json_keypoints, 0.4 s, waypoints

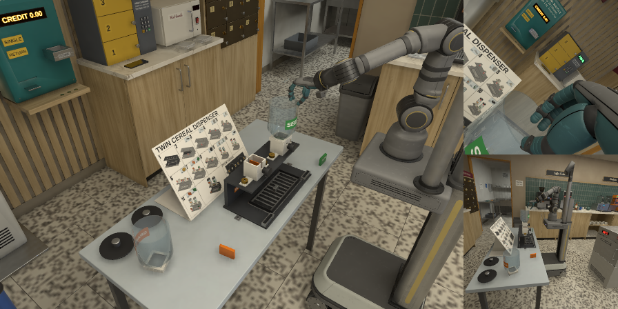R 414 201 381, 31 -8 -95, 94 -14 32, 18, tips 12 24 105, 18 55 106, 4 55 105. Base. Camera -25 1184 887, 48 -66 -57, -81 -59 -1
{"arm": {"points": [376.6, 210.8, 494.8, 395.9, 203.3, 375.1, 431.5, 197.8, 387.3], "thumb": [12.4, 24.3, 104.8], "index": [17.5, 55.0, 105.7], "middle": [3.5, 54.8, 105.4]}, "base": [0.0, 0.0, 0.000]}

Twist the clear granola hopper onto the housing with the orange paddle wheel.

{"arm": {"points": [376.1, 210.7, 519.4, 394.6, 203.4, 399.4, 432.1, 197.6, 412.2], "thumb": [12.4, 23.3, 104.8], "index": [17.5, 55.7, 104.9], "middle": [3.5, 55.8, 105.4]}, "base": [-0.1, 0.0, 0.000]}
